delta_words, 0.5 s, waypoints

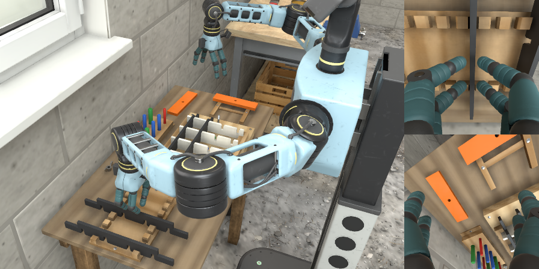R 59 696 1382, 0 100 0, 63 0 -78, 112, tips 19 -66 131, 19 66 131, -19 66 131, -19 -66 131. L -147 798 766, 0 100 0, -36 0 -93, 12, tips 18 14 131, 19 -14 131, -19 -15 131, -19 15 131. Base. Camera 836, 3 59 81, 100 -4 0

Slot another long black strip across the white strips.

R right 0t500500500i500500500m500500500r500500500 L left 1 down 27 near 1 tipnear 1 cw 1 close 1t500499500i500500500m500500500r500500500 B500500500
